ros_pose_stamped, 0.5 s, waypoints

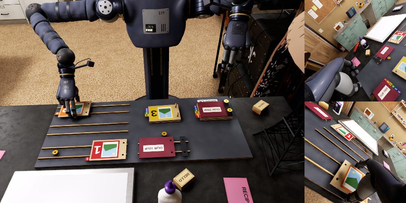R 436 -368 789, 2 0 -100, 100 1 2, 86, tips 15 -2 125, 24 98 126, 6 98 125, -10 40 63, -21 39 56. L 528 220 1048, 0 0 -100, -97 25 0, 26, tips 15 -26 124, 24 -67 125, 7 -67 125, -10 -41 66, -21 -39 60. Base. Camera 1180 -25 1491, -74 -1 -68, 2 100 -4
right_pose: {position: {x: 0.4360, y: -0.3682, z: 0.7889}, orientation: {x: 0.703, y: 0.711, z: 0.006, w: 0.009}}
right_gripper: {position: 0.0858}
right_thumb: {thumb_x: 0.0151, thumb_y: -0.0024, thumb_z: 0.1246}
right_index: {index_x: 0.0235, index_y: 0.0985, index_z: 0.1257}
right_middle: {middle_x: 0.0065, middle_y: 0.0983, middle_z: 0.1251}
right_ring: {ring_x: -0.0095, ring_y: 0.0402, ring_z: 0.0626}
right_little: {little_x: -0.0208, little_y: 0.0393, little_z: 0.0565}
left_pose: {position: {x: 0.5284, y: 0.2202, z: 1.0483}, orientation: {x: 0.612, y: -0.791, z: -0.001, w: 0.000}}
left_gripper: {position: 0.0256}
left_thumb: {thumb_x: 0.0150, thumb_y: -0.0264, thumb_z: 0.1243}
left_index: {index_x: 0.0237, index_y: -0.0671, index_z: 0.1255}
left_middle: {middle_x: 0.0068, middle_y: -0.0668, middle_z: 0.1254}
left_ring: {ring_x: -0.0097, ring_y: -0.0405, ring_z: 0.0661}
left_little: {little_x: -0.0211, little_y: -0.0386, little_z: 0.0599}
base: {forward: 0.0000, left: 0.0000, turn_left: 0.000}

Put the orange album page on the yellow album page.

right_pose: {position: {x: 0.4433, y: -0.3169, z: 0.8288}, orientation: {x: 0.703, y: 0.711, z: 0.007, w: 0.010}}
right_gripper: {position: 0.0708}
right_thumb: {thumb_x: 0.0152, thumb_y: 0.0100, thumb_z: 0.1258}
right_index: {index_x: 0.0230, index_y: 0.0925, index_z: 0.1268}
right_middle: {middle_x: 0.0065, middle_y: 0.0913, middle_z: 0.1251}
right_ring: {ring_x: -0.0095, ring_y: 0.0412, ring_z: 0.0571}
right_little: {little_x: -0.0211, little_y: 0.0407, little_z: 0.0525}
left_pose: {position: {x: 0.5283, y: 0.2205, z: 1.0484}, orientation: {x: 0.612, y: -0.791, z: -0.001, w: 0.000}}
left_gripper: {position: 0.0257}
left_thumb: {thumb_x: 0.0152, thumb_y: -0.0265, thumb_z: 0.1243}
left_index: {index_x: 0.0237, index_y: -0.0676, index_z: 0.1255}
left_middle: {middle_x: 0.0067, middle_y: -0.0667, middle_z: 0.1253}
left_ring: {ring_x: -0.0097, ring_y: -0.0406, ring_z: 0.0661}
left_little: {little_x: -0.0208, little_y: -0.0386, little_z: 0.0599}
base: {forward: -0.0001, left: 0.0000, turn_left: 0.000}
